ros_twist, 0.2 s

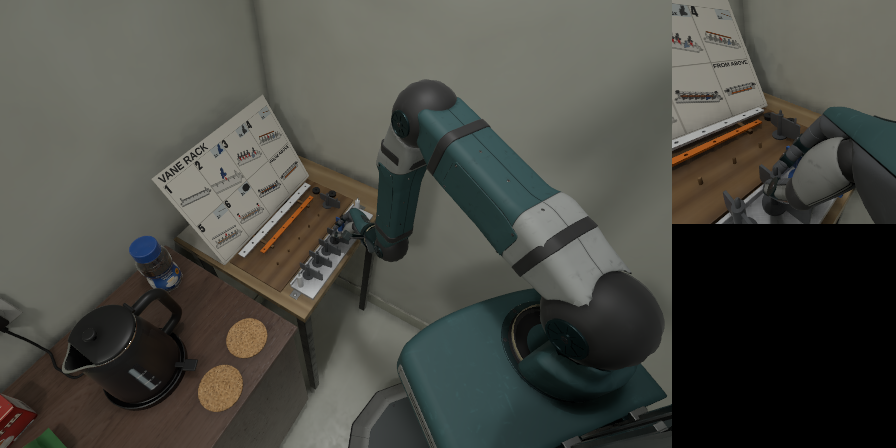R 576 142 60, 35 55 -76, 89 -45 9, 1, tips 15 35 124, 16 58 126, 6 45 65. Base. Camera -9 342 878, 59 -20 -79, -32 -95 0

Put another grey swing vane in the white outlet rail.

twist: {linear: {x: 0.000, y: 0.000, z: 0.000}, angular: {x: 0.00, y: 0.00, z: 0.00}}
gripper: {position: 0.006}
thumb: {thumb_x: 0.000, thumb_y: -0.025, thumb_z: 0.003}
index: {index_x: -0.001, index_y: 0.025, index_z: 0.003}
middle: {middle_x: 0.000, middle_y: 0.000, middle_z: 0.000}
cmd_vel: {linear: {x: 0.000, y: 0.000}, angular: {z: 0.00}}
